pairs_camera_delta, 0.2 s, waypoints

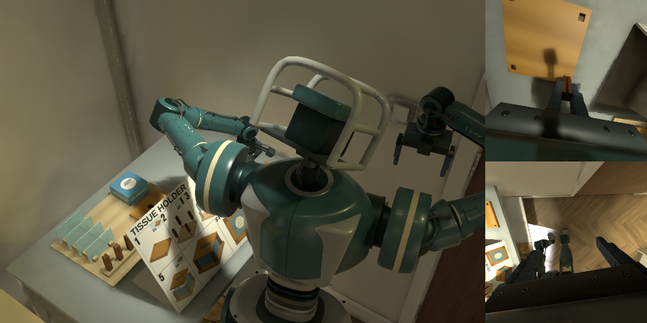R 467 11 1395, 3 72 69, 92 25 -30, 110. L 17 44 1824, 3 72 69, -59 57 -57, 15. Base. Camera 2117, -3 -72 -69

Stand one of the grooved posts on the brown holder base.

R: position x=+0 y=+0 z=+0 | L: position x=+0 y=+3 z=+3 grip=-15 | base forward=+0 left=+0 turn_left=+0.0
